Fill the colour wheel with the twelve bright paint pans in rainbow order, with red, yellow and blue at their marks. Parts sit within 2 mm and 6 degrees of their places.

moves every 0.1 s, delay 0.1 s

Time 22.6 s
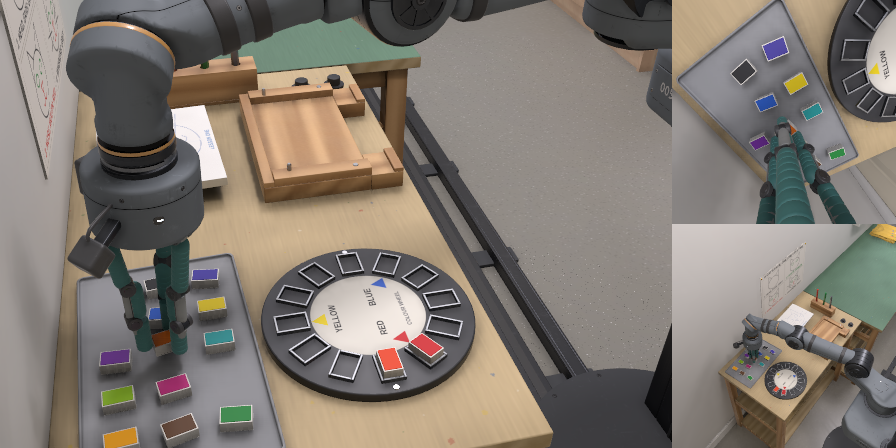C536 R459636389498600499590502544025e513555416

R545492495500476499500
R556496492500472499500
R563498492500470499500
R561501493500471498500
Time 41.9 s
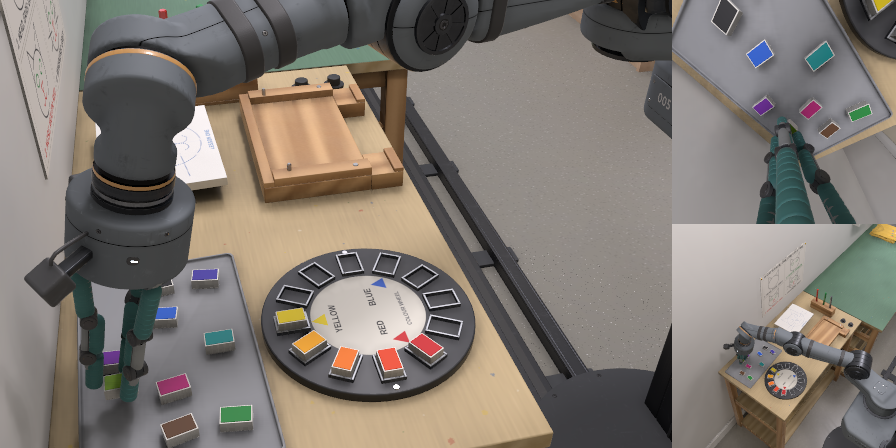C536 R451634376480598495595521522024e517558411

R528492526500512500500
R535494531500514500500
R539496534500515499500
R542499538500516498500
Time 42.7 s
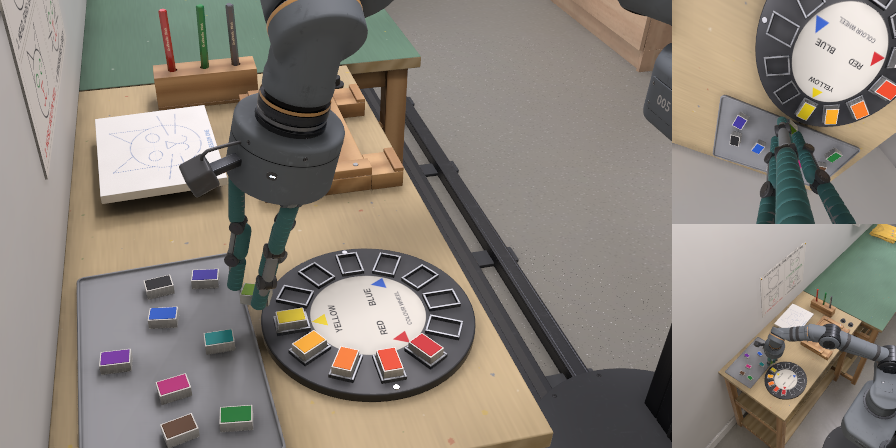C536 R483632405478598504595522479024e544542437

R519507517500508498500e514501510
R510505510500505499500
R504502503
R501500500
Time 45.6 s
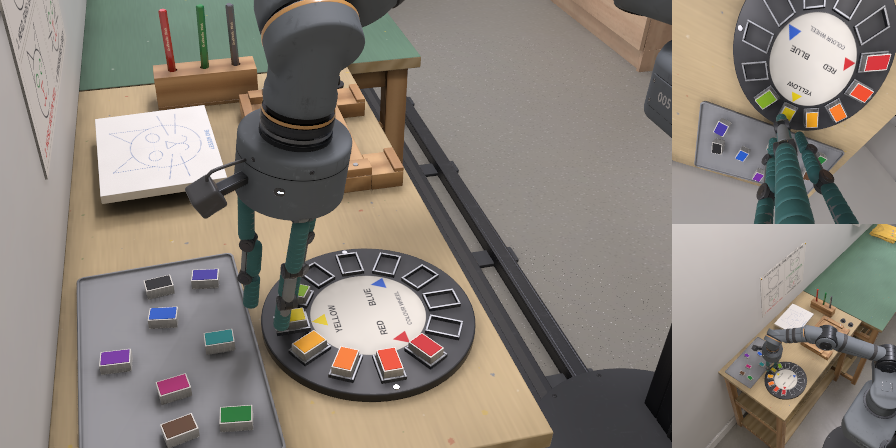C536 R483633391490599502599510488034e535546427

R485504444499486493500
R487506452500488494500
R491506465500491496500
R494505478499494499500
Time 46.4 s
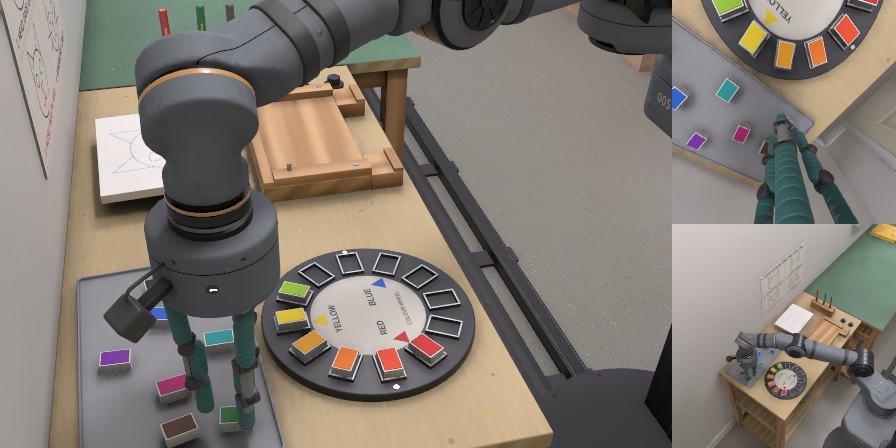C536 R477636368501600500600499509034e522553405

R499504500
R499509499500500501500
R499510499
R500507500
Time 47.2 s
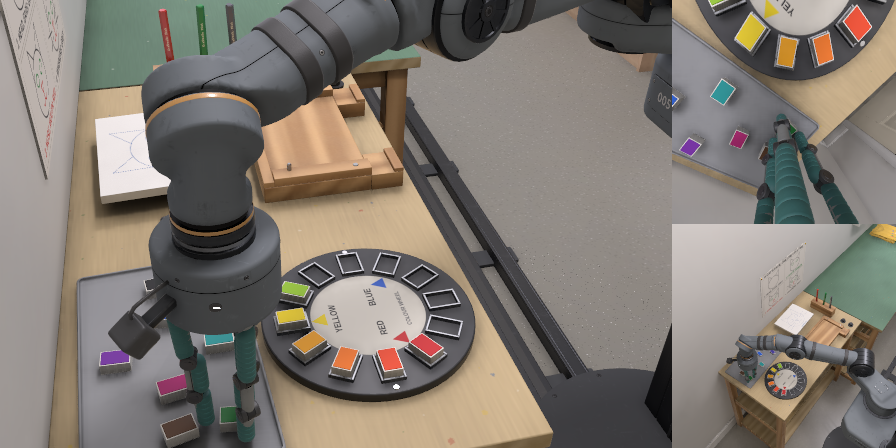C536 R477640368500600500600500509034e522556405

R500500500500500500488
hold
hold
hold
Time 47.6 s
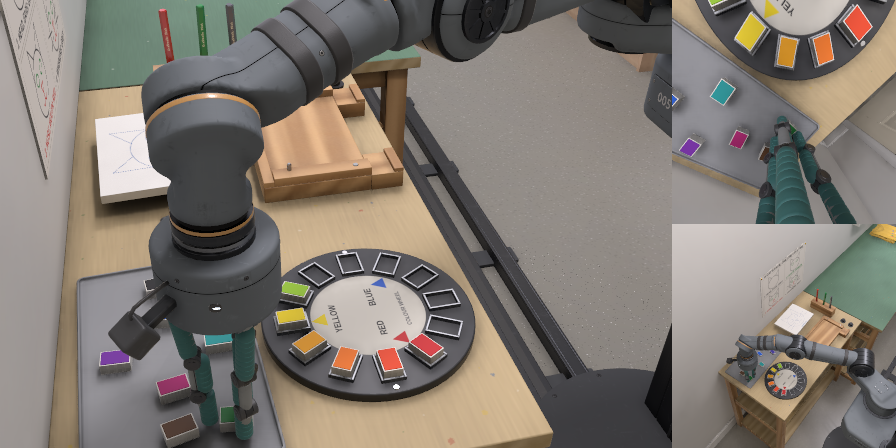C536 R477640368500600500600500509025e522556405

hold
hold
R500493500500500500496
R500487502500501500500
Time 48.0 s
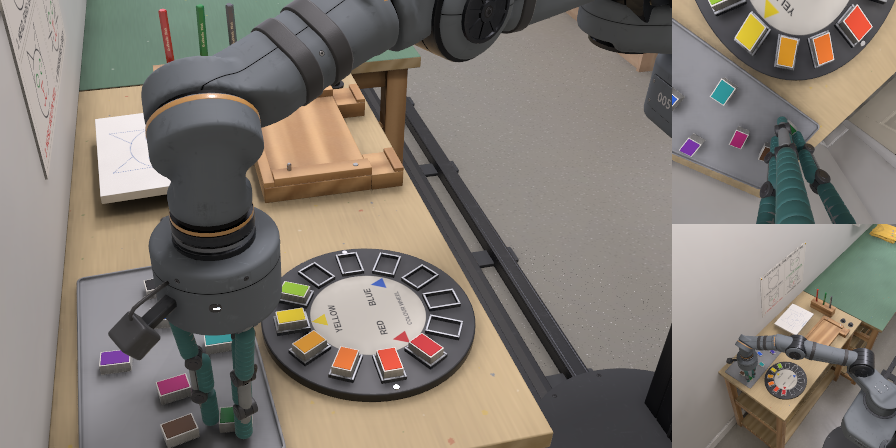C536 R477639368500600500600500509025e522555405

R503485509500505500500
R507486518500511500500e506491519
R511489531500517499500e509491530
R514491542500521499500e513486538
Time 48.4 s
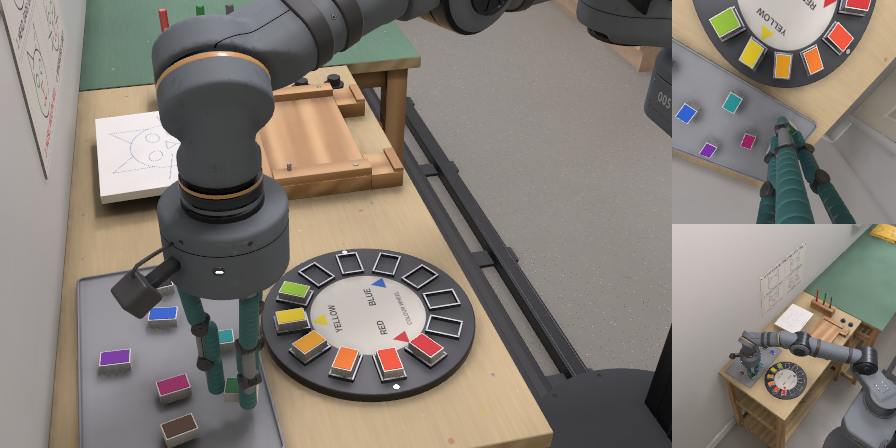C536 R479634375499600500600501493025e525550413

R517495550500524499500e517487544
R519497555500525498500e518488546
R519500556500525498500
R519503556500526499500
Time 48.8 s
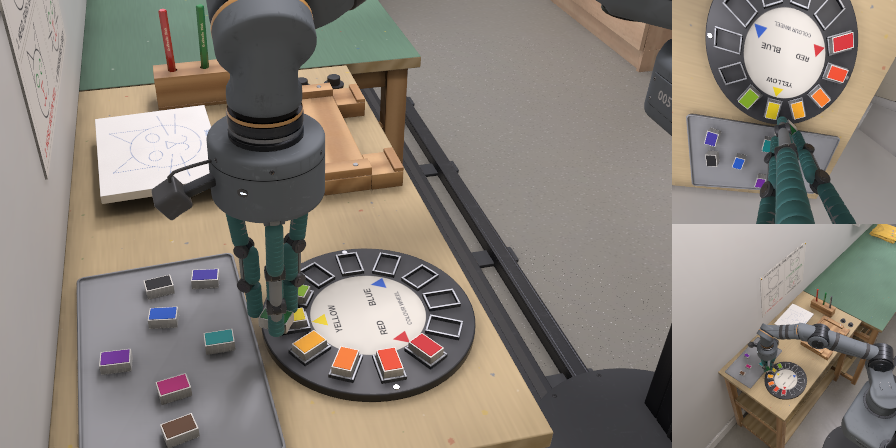C536 R486632395499600500593501462025e532546428

R518503551500525499500
R515503544500522498500
R510506532501516498500
R506506520501510499500
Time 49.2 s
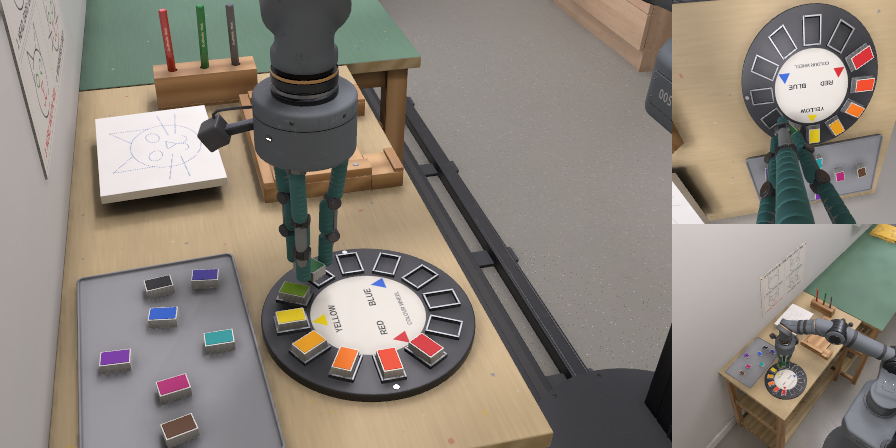C536 R493634417500600499572499431025e542542446

R504503510501505500500
hold
hold
hold
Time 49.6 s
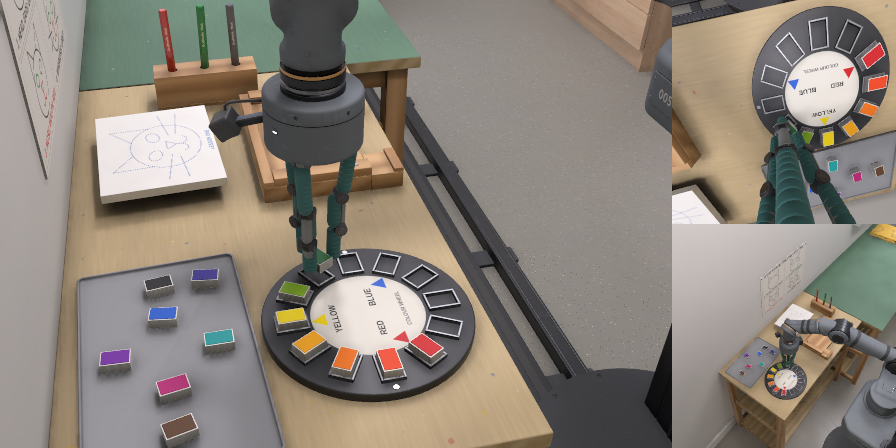C536 R495635420500600500569500428025e543542448

R499505499
R499508499500500499500
R499509499
R499507500
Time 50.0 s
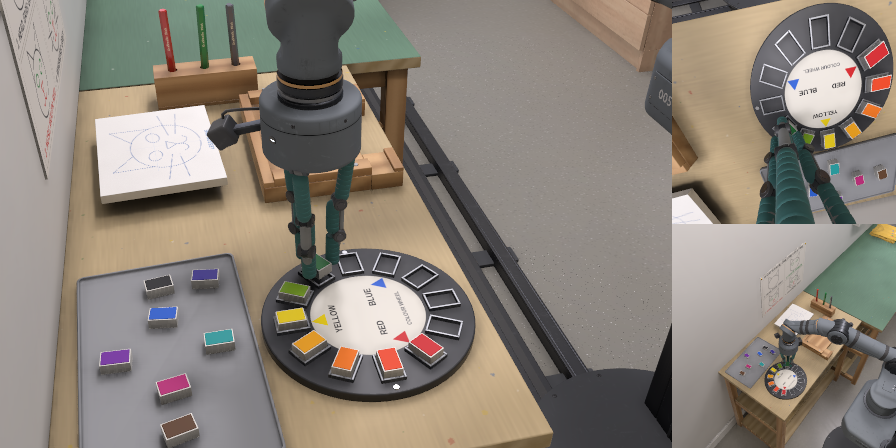C536 R494637419501600500569499428025e542543447

R500505500
R500504500
hold
hold
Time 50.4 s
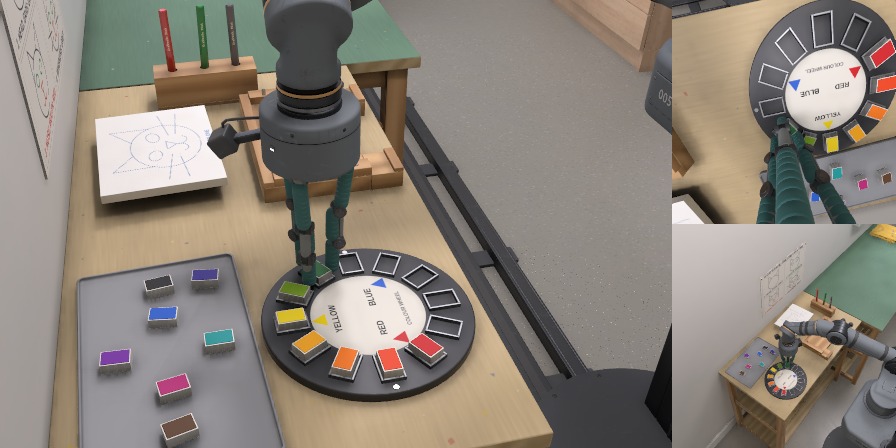C536 R494639419501600500569499428024e542545447

R500500500500500500510
R500500500500500500506
hold
hold
R500499500
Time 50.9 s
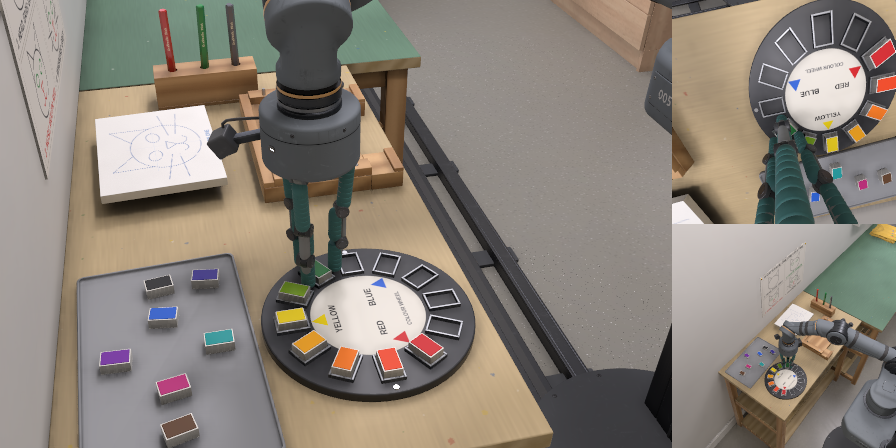C536 R494639419501600500569499428031e542545447

R500493500
R499487500500499500503
R496488496500494500500
R492493491500488500500
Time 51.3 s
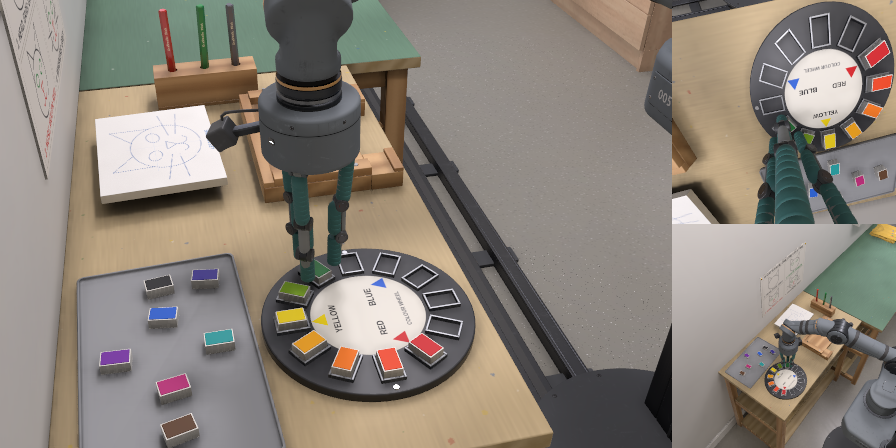C536 R494635419501600500570499429034e542542447

R485497484500482500500
R481498478500476500500
R477498474500472501500
R474499472500471501500
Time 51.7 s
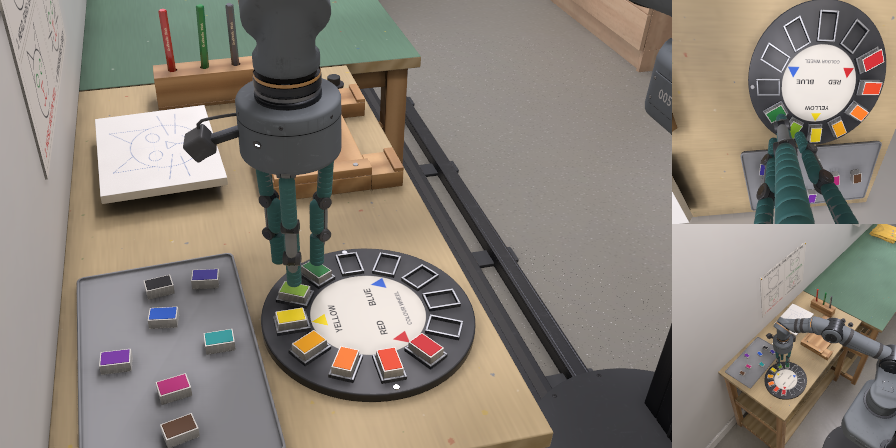C536 R487634412501600500589499454034e534543440

R473500471500471501500
R474502471500471501500e479512474
R477503474499472501500e480513476
R480504478499475501500e482511478
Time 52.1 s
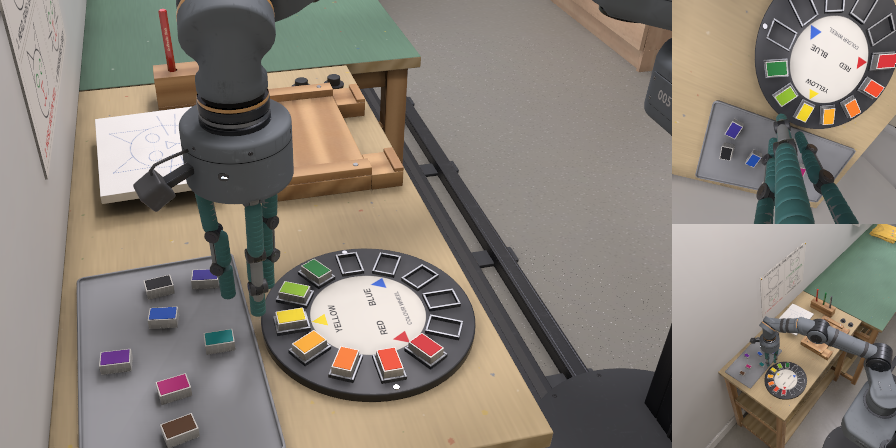C536 R476634399501600500600499496034e523548428

R484504484500482501500e489508483
R490505490500488501500
R495503496500494501500
R498500499
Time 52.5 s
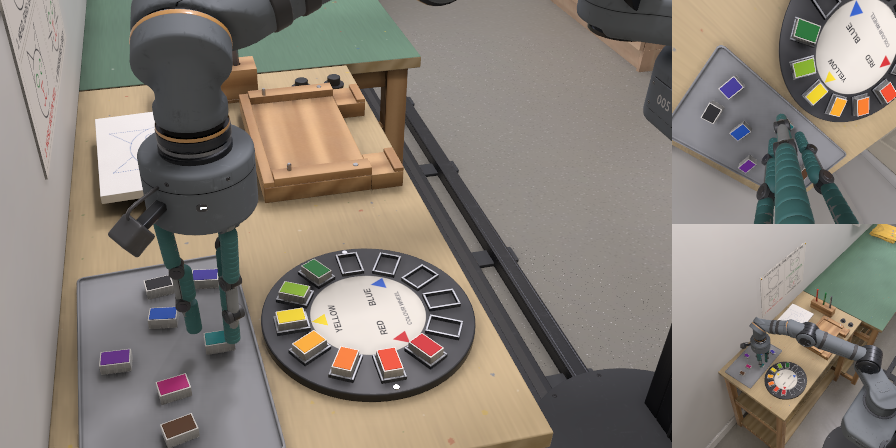C536 R470636393501600500598499521034e519551423

hold
hold
R500505500
R500509500
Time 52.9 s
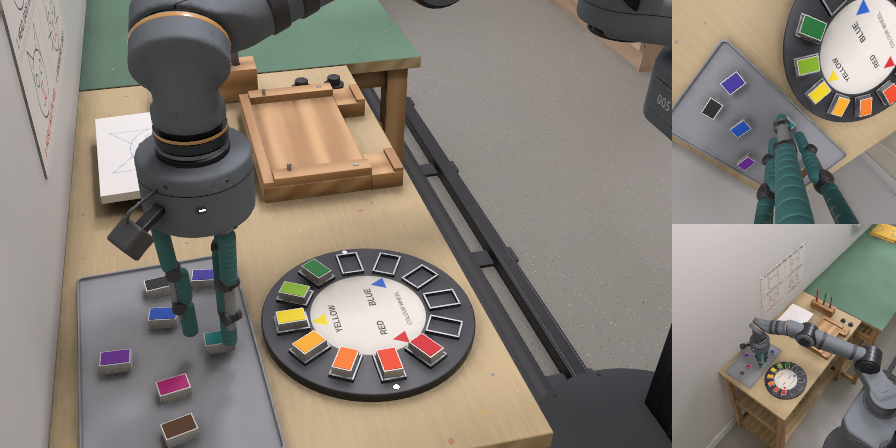C536 R470636393500600500598500521034e520551423

R500510500
R500508500
R500505500
hold
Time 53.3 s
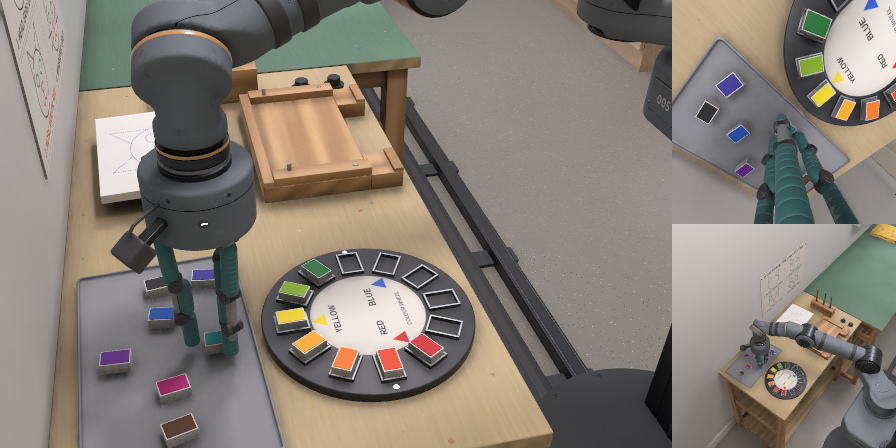C536 R470640393500600500598500521034e519554423

hold
R500500499499500500488
hold
R500501500500500500500
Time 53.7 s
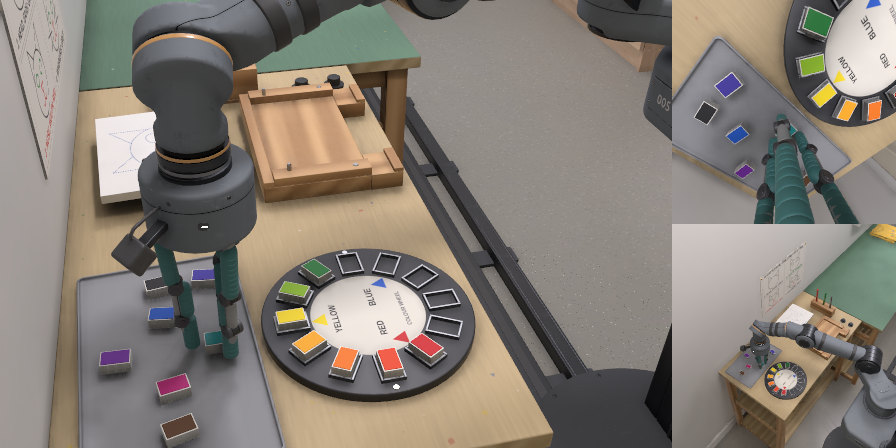C536 R470640393500600500598500521033e519554423

hold
hold
hold
R500494500500500500496
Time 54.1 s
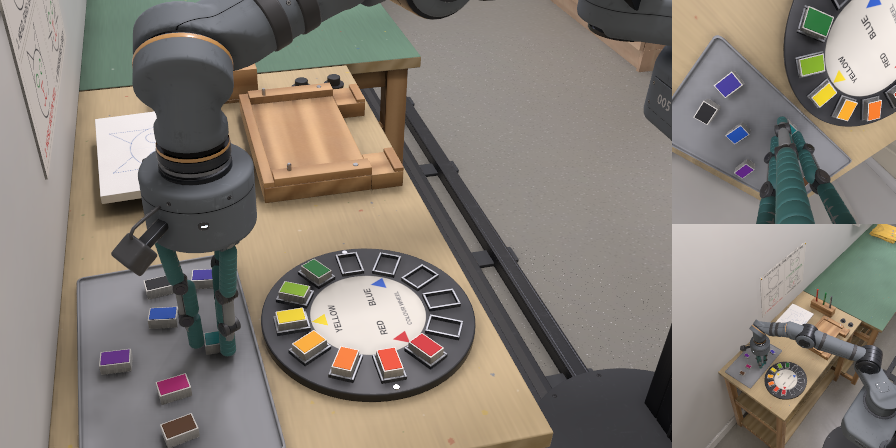C536 R470640393500600499598500521025e519554423

R501487501500499500500
R504484504500494500500
R508486507500488500500
R513489513500480500500
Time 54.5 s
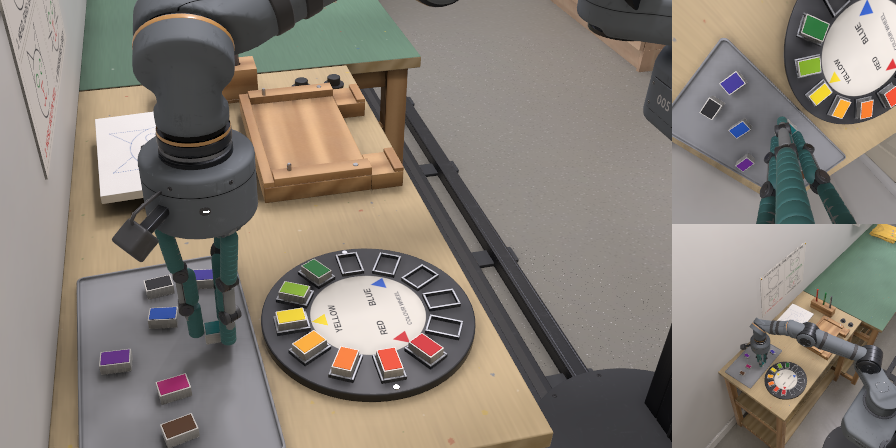C536 R471635394500600499596500527024e521549425

R519492517501474499500
R523494520500471499500
R525497522500469500500e521486523
R526499523500469500500
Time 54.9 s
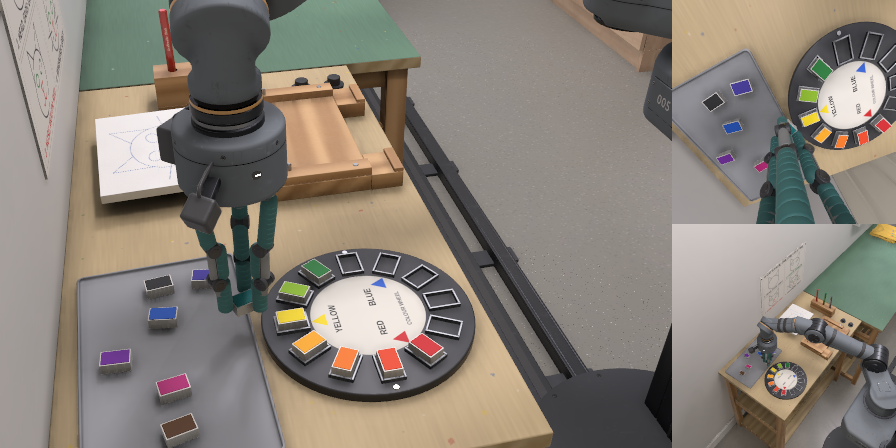C536 R478632400500600500582500558024e527543431

R526500523500469499500
R525501522501469499500
R525500522501469499500
R526500523500469499500
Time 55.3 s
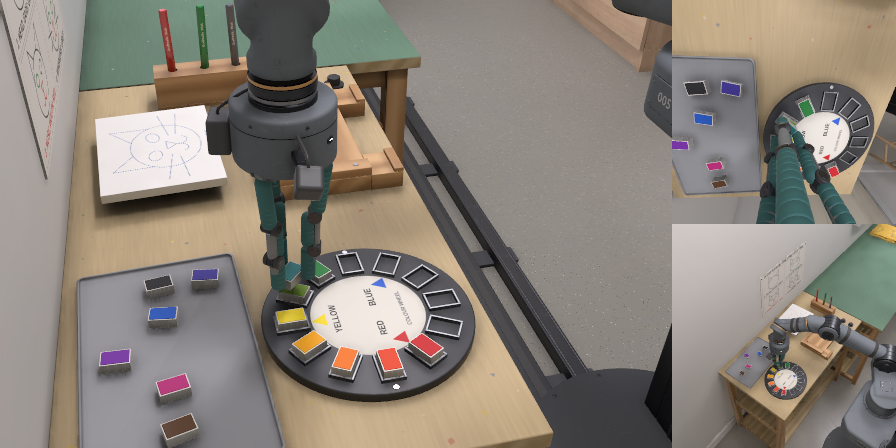C536 R489632410500600500546501589024e536536440

R525501523500469499500
R523503520500470499500
R520505517501473499500e514495510
R514506513501480499500
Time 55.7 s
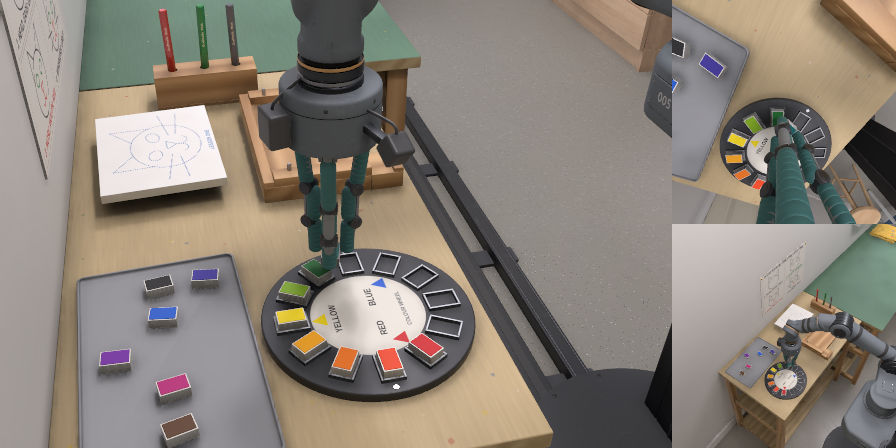C536 R501633420500600499496501600024e546530448

R509505508500487500500
R504503504500493500500
hold
hold
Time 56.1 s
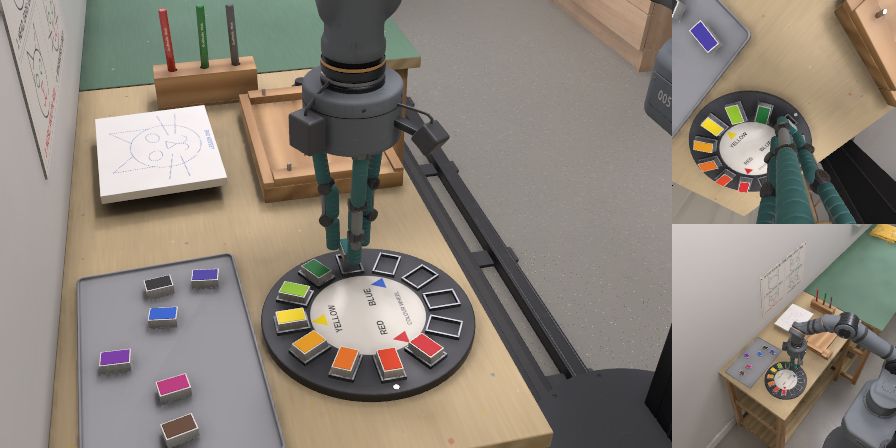C536 R504634424500600500478500598024e548529450

hold
R500504500
R500508500500500499500
R500509500
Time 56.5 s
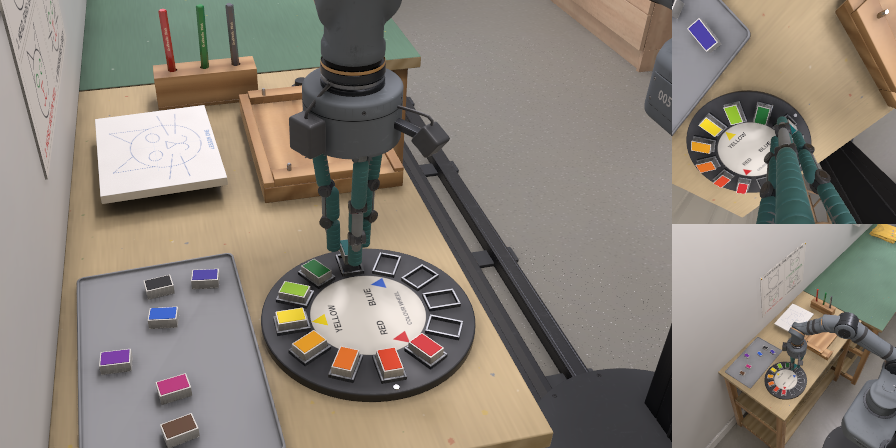C536 R505636424501600500478500598024e547530449

R499507500
R500505500
R500503500
hold
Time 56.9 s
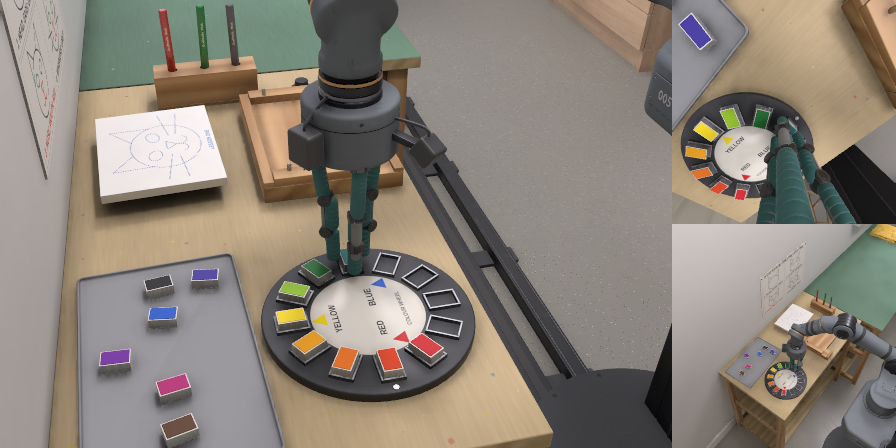C536 R504639424501600500478500598024e546532449

hold
R500500500500501500510
R500500500500501500506
R500500500500500500500
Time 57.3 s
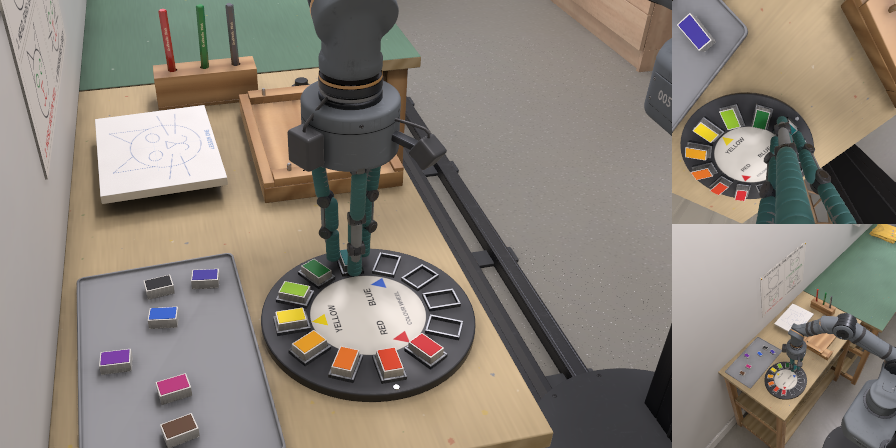C536 R504639424501600500479500598028e546532449

hold
R500499500
R500493500
R499487499500501500503
R495489498500506500500
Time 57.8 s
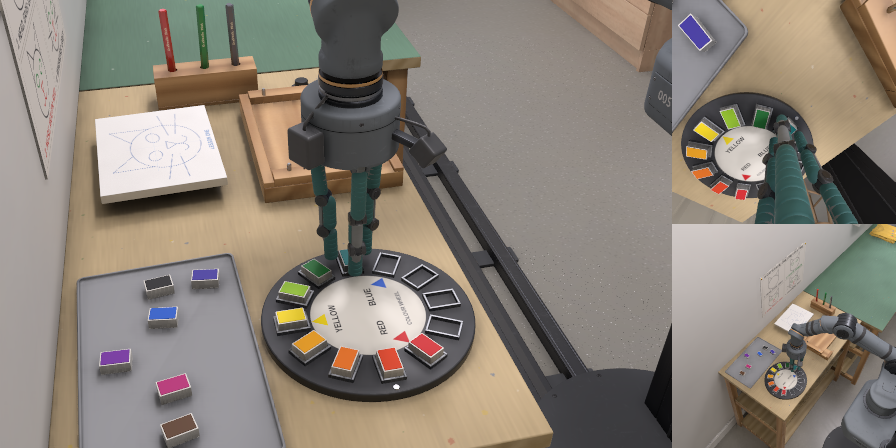C536 R504637424501600500479500598031e547530449

R488494495500513500500
R479497491500522500500
R473497488500528500500
R468499486499532500500
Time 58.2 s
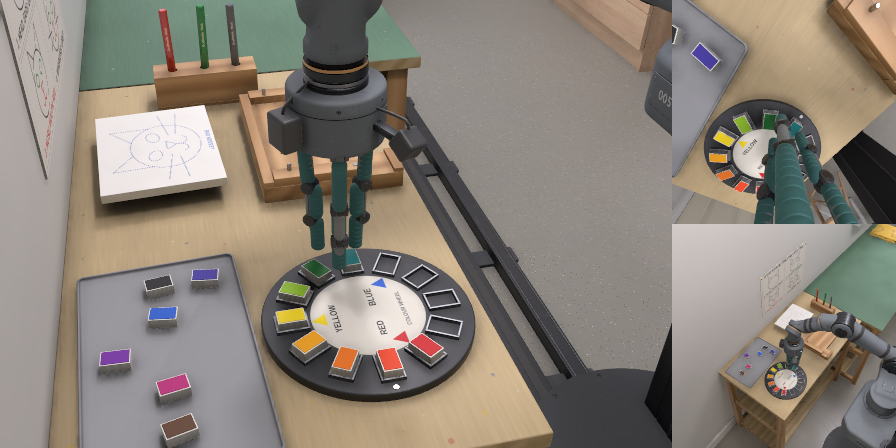C536 R498634421501600500504500600034e541533447

R465499485499533501500
R463500484500534501500e475521486
R463500484500534501500
R463500484500534501500
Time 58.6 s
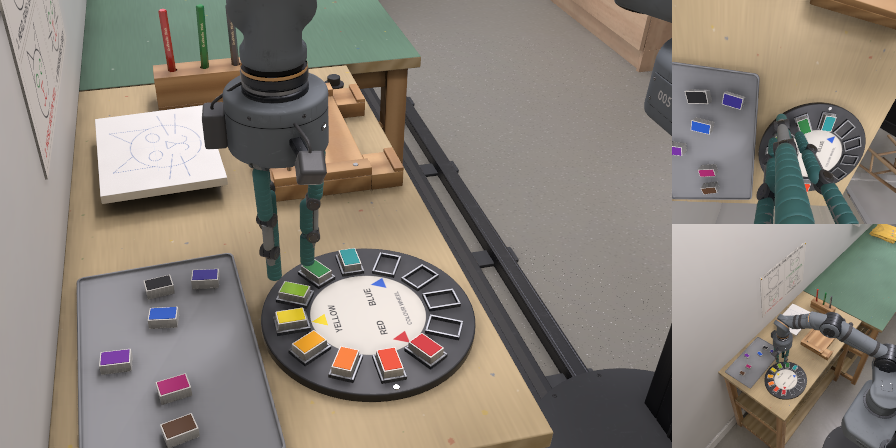C536 R484633415501600499547501588034e532539443

R463500484500534501500
R462501484500534501500
R463502485500534502500
R467503486500532502500
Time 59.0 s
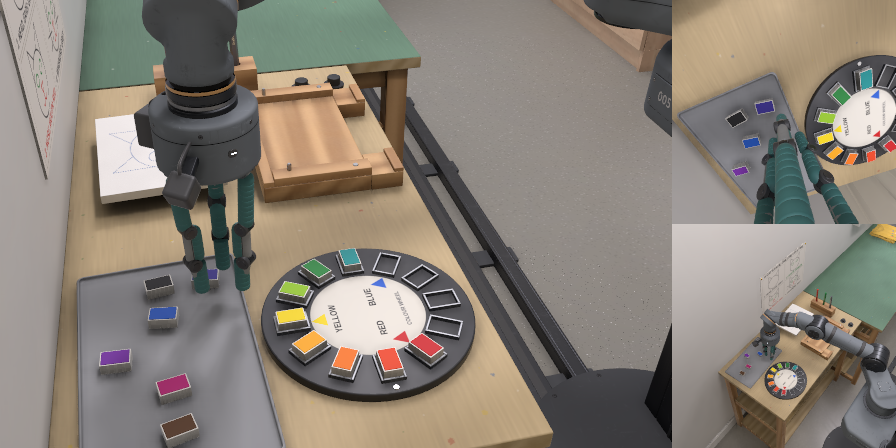C536 R466634407500600499588500547034e517549431

R471504488500529501500
R478505491500522501500
R485505495501514501500
R492503499501507501500
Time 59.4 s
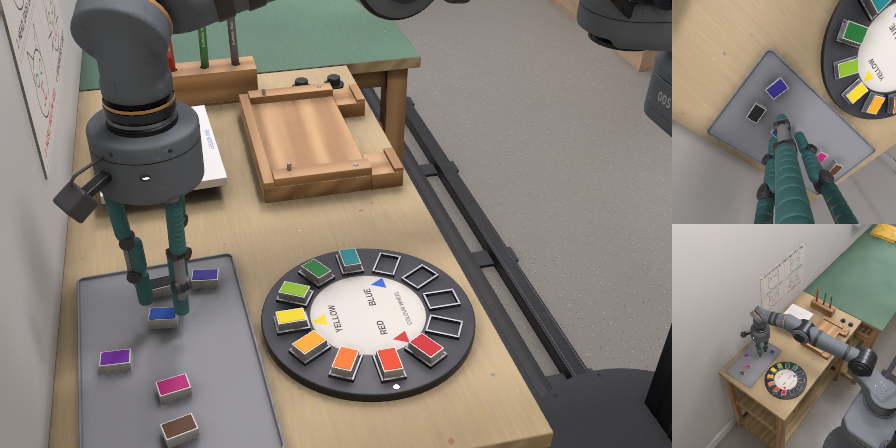C536 R455636402500600499599500510034e510557423

hold
hold
hold
R499505500500499501500
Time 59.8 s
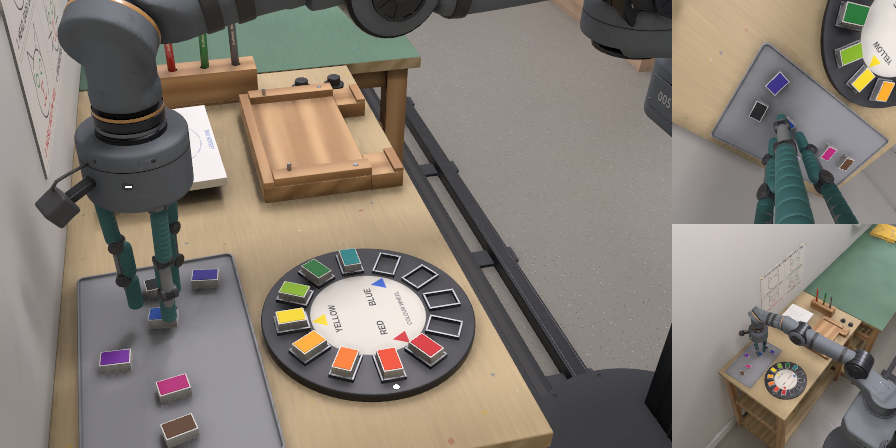C536 R454636402499600500600501506034e510557422

R500509499
R500510500499500500500
R499508500
R499505500
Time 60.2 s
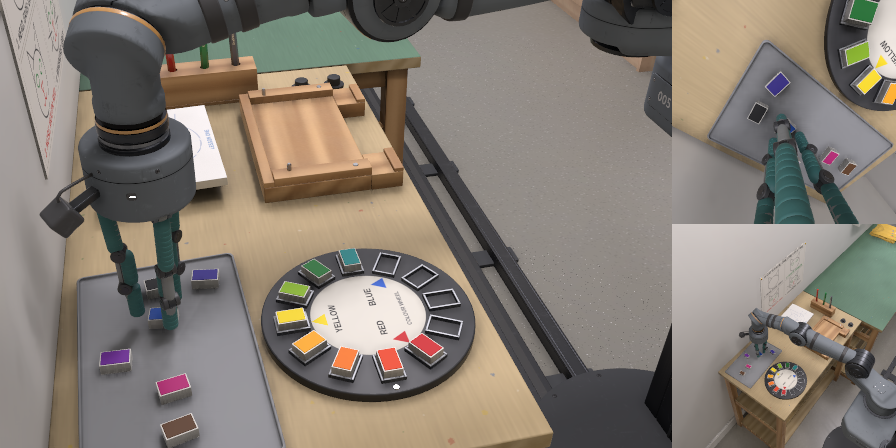C536 R454639402499600500600501507034e510559423

hold
hold
R500500500500500500488
hold
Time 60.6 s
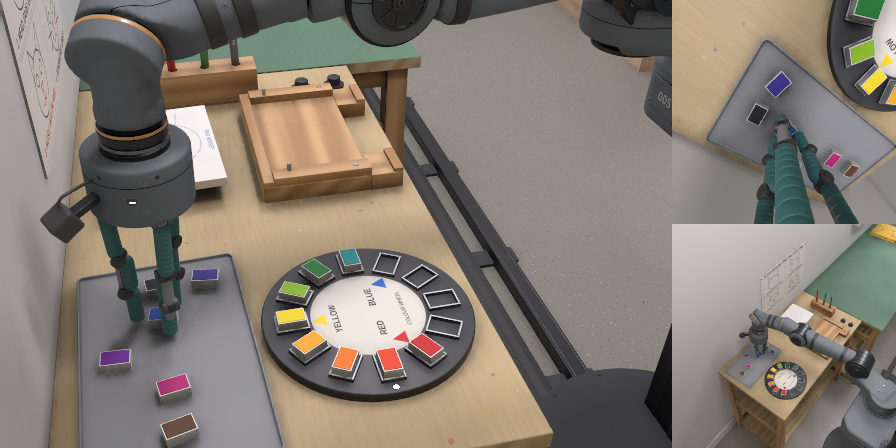C536 R454640402499600499600501507034e510560423

hold
hold
hold
R500501500500500500496
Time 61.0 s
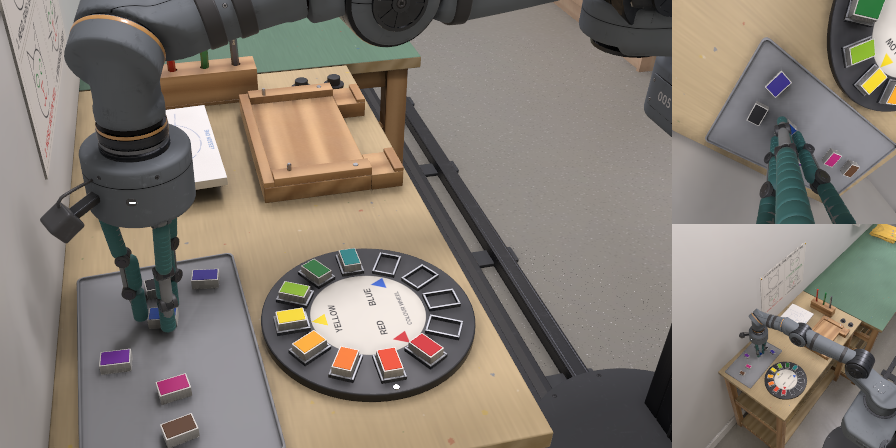C536 R454640402499600499600502507025e510560423

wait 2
R500494500
R502487501500499500500
R508484503500494500500e505487509
R517485506500489500500e511483516
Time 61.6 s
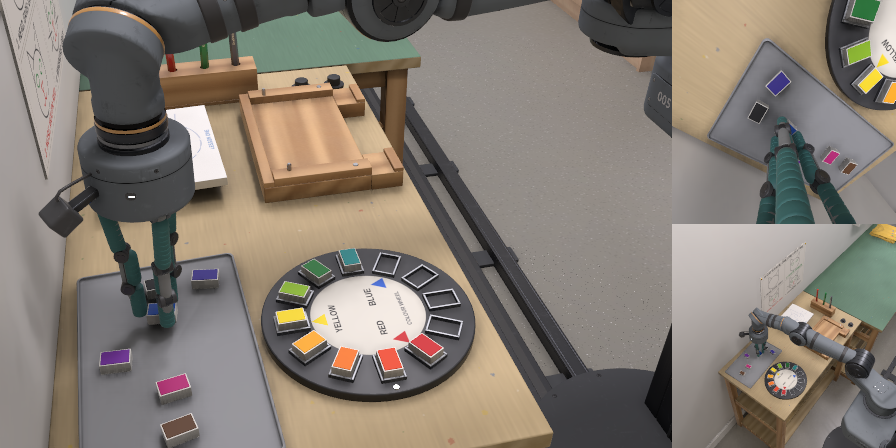C536 R454637402498600499600502509025e511556424

R529488511500482500500e520469523
R540491514500477499500e528464526
R548494515499474499500
R553497517500472499500
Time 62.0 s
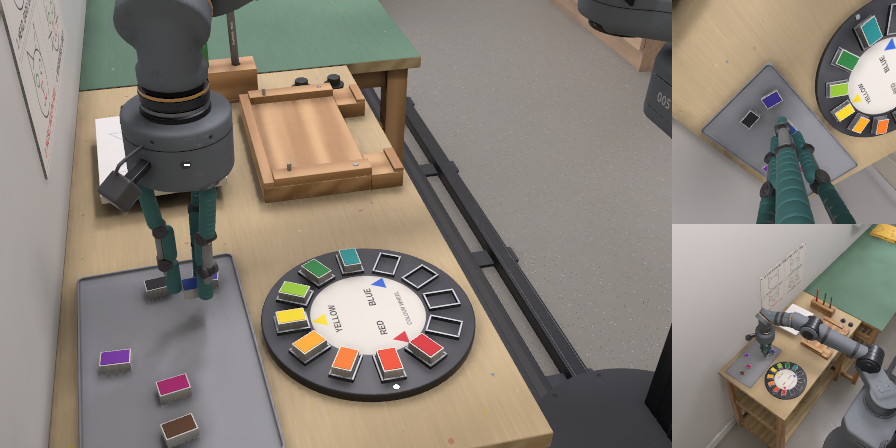C536 R468632407498600499593502537025e524543436

R555499519500472499500
R555500518500472498500
R554501518500471498500
R552502518500471498500
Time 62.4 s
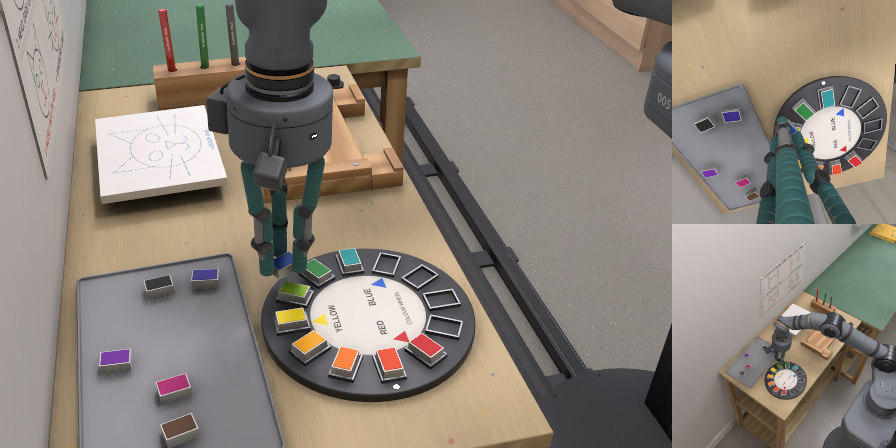C536 R489632414498600498573503568025e537534443

R549504517500473498500e532486514
R542505514501476499500
R530505510500482499500
R519505506500488499500
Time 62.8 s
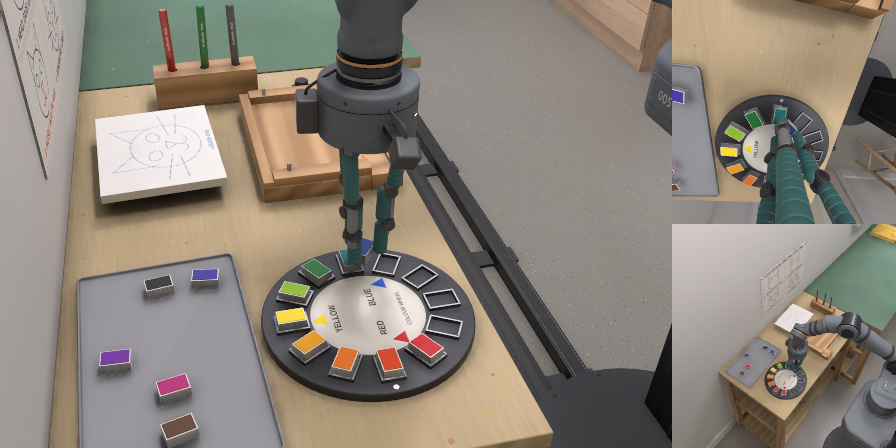C536 R511633422499600498537502593025e554525450

R509504503500494499500
hold
hold
hold
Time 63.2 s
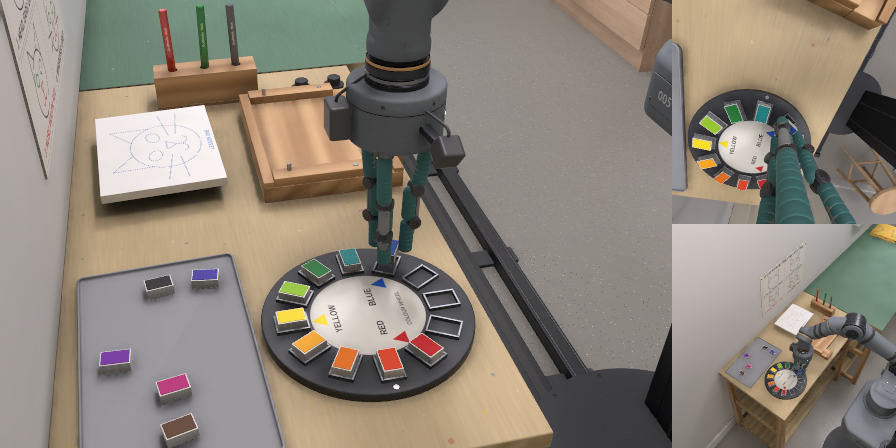C536 R515635423500600497529502596025e555525451

hold
R499504500501501500500
R499507501
R499508500
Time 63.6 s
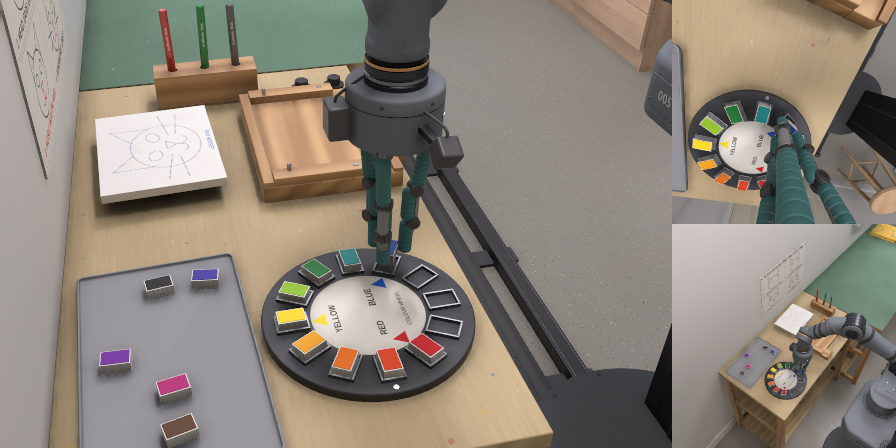C536 R515636423500600498530501595025e554526450

R500507500
R500505500
R500503500
hold
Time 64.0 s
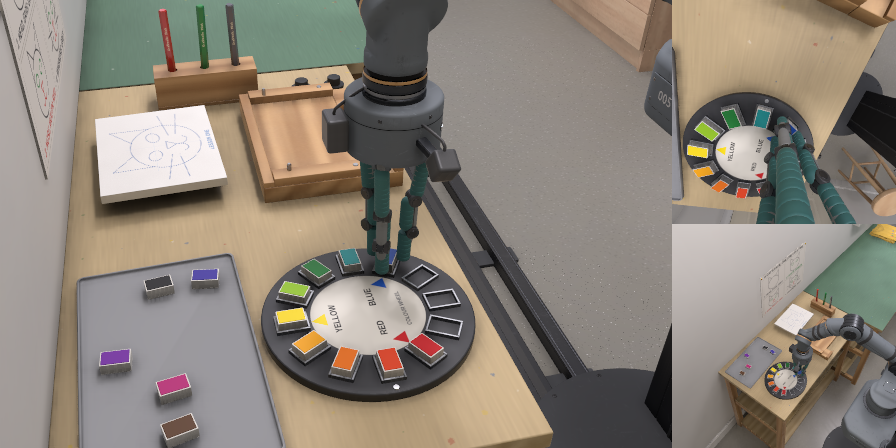C536 R515638423500600498530501595025e554527450

hold
hold
R499500500500500500510
R499500500500500500505
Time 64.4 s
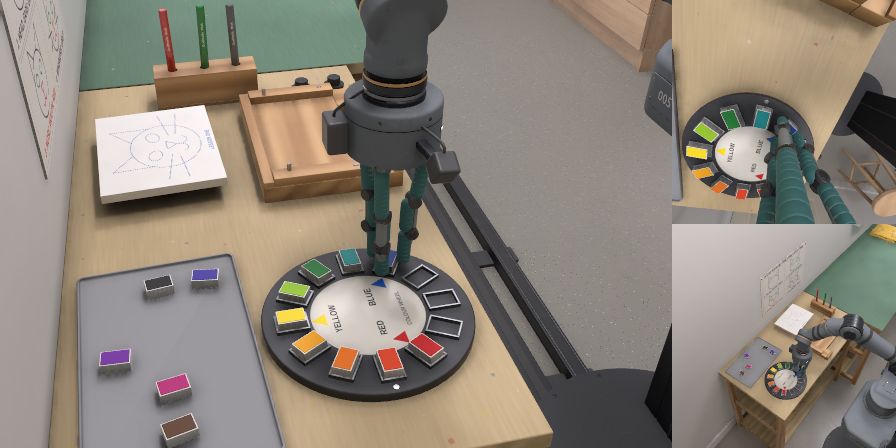C536 R515639423500600498530502595026e554527450

R500501500
hold
R501496500
R500489500
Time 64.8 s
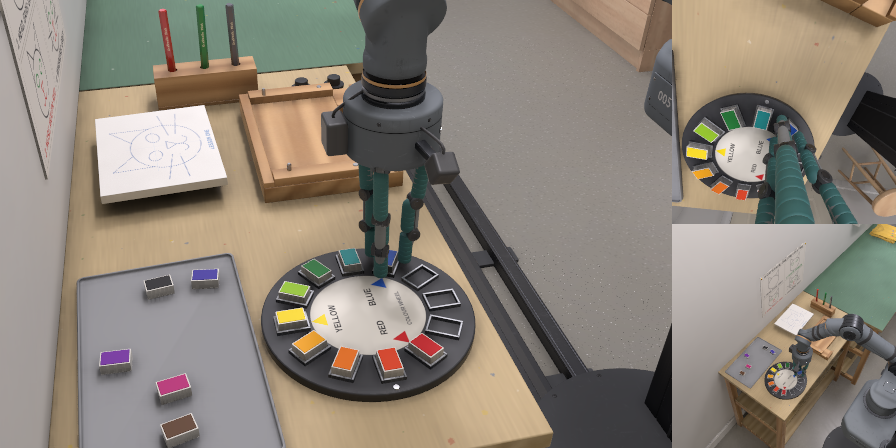C536 R515638423500600498530502595030e554527450

R496487500500504500504
R487491499500510500500
R476495497500518500500
R464498496500525499500
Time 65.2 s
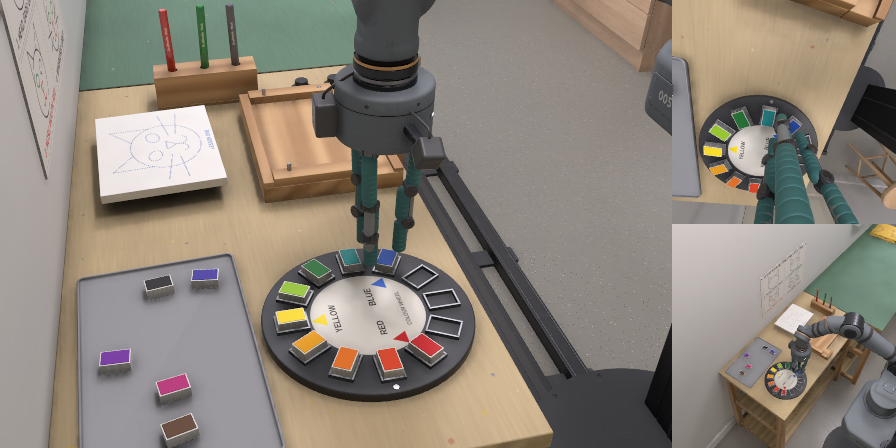C536 R509634423500600498544502590034e551526450

R455498495500530500500
R448499495501533500500
R445500494501534500500e461526489
R444502493500534500500e461529489
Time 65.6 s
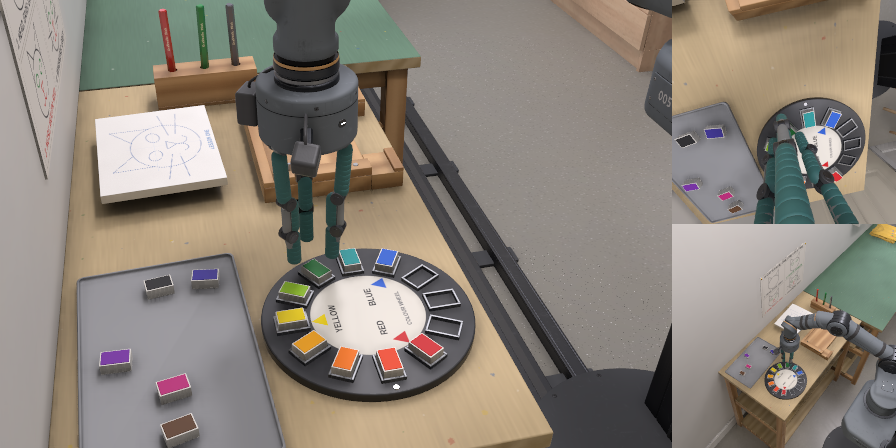C536 R490633421501600499577500563034e539532448

R447502494500533501500
R452503495500531501500
R462505496501525501500
R473506498501518501500
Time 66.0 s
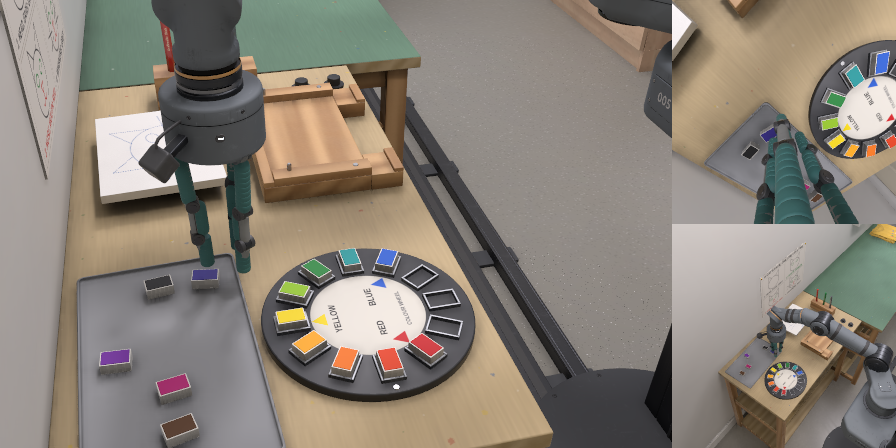C536 R467635418502600499599498516034e519546440

R485504499500511502500
R494502500
hold
hold
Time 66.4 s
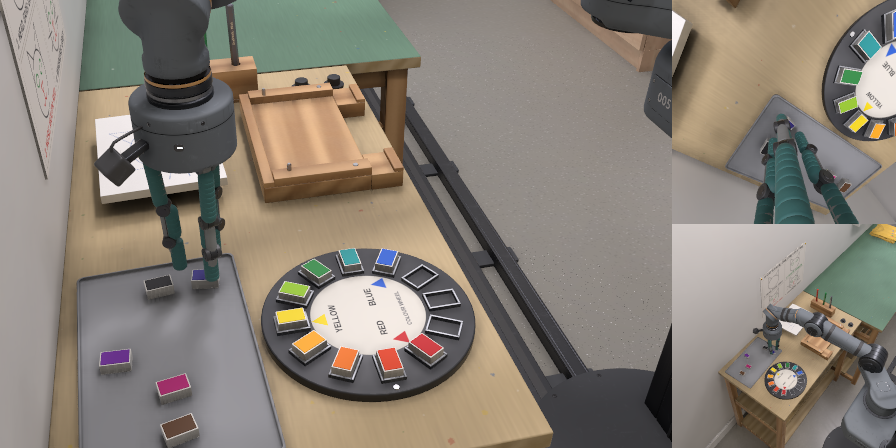C536 R463636418500600499600500506034e517549439

R500505499
R500509500
R499510500
R499508500
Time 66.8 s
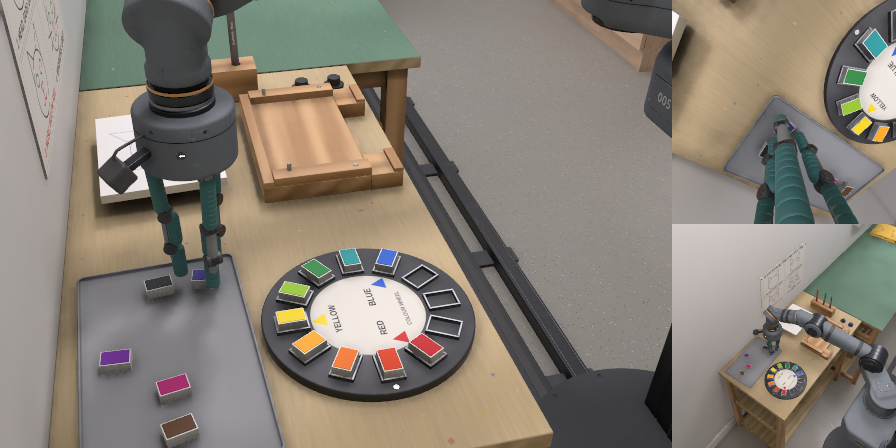C536 R463639418500600499600500506034e517550439

R500505500
hold
hold
hold
R500500500500500500488
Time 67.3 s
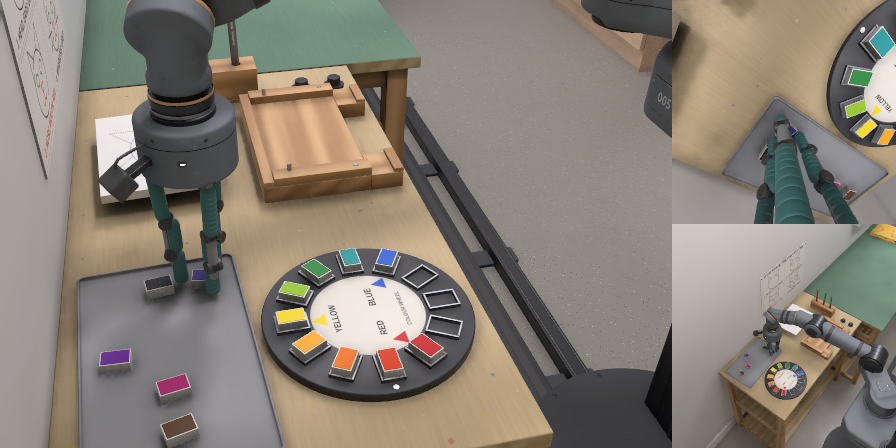C536 R463640418500600499600500506034e516551439

hold
hold
hold
hold
